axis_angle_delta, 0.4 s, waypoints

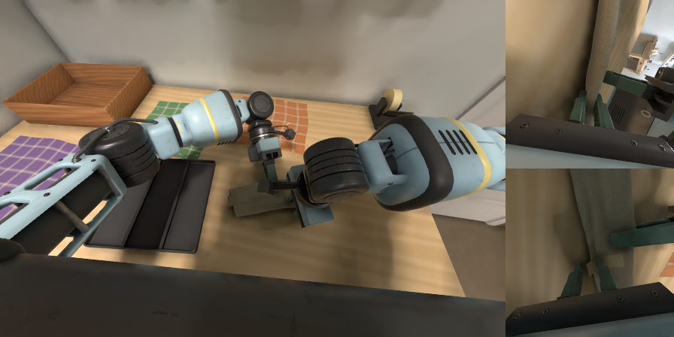R 388 -80 25, 17 5 -98, 94 28 18, 26. L 435 -28 23, -79 -28 -55, -52 -18 83, 15. Base. Head 5 55. Camera 207 6 431, 57 5 -82, 9 -100 0

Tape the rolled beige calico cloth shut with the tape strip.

right position: 0.0 0.0 1.2; rotation: -0.41 0.89 0.22 0.2; gripper: 2.6
left position: 0.0 0.0 0.0; gripper: 1.1
base: 0.0 0.0 0.0
